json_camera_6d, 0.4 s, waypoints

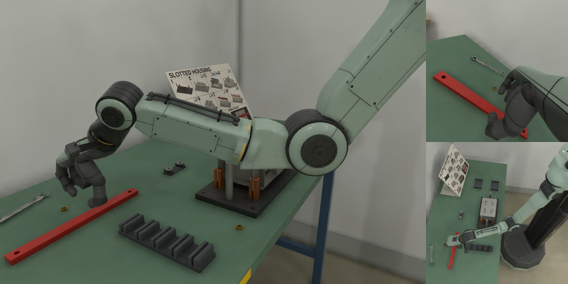R -285 127 666, -4 93 36, -84 -23 49, 30, tips 21 21 133, 22 86 130, 8 53 90, -13 48 80. Base. Camera 390, -2 -94 -33
{"arm": {"position": [-0.285, 0.127, 0.666], "rotation": [-0.541, 0.284, -0.792, -0.840, -0.226, 0.493], "gripper": 0.030, "thumb": [0.021, 0.021, 0.133], "index": [0.022, 0.086, 0.130], "middle": [0.008, 0.053, 0.090], "ring": [-0.013, 0.048, 0.080]}, "base": [0.000, 0.000, 0.000]}

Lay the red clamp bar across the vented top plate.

{"arm": {"position": [-0.289, 0.147, 0.673], "rotation": [-0.554, 0.286, -0.782, -0.832, -0.204, 0.516], "gripper": 0.026, "thumb": [0.022, 0.023, 0.129], "index": [0.023, 0.084, 0.130], "middle": [0.008, 0.053, 0.089], "ring": [-0.014, 0.049, 0.080]}, "base": [0.000, 0.000, 0.000]}
